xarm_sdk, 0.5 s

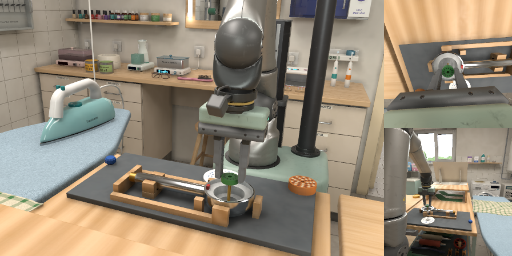R 458 23 965, 0 0 -100, 0 -100 0, 30. Camera 1005 137 1240, -89 -31 -33, -33 94 2
arm.set_servo_cartesian([458.1, 23.2, 965.5, -179.9, 0.1, 0.0])
arm.set_gripper_position(235)

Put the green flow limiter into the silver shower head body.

arm.set_servo_cartesian([458.0, 23.1, 930.4, -180.0, 0.0, 0.0])
arm.set_gripper_position(206)
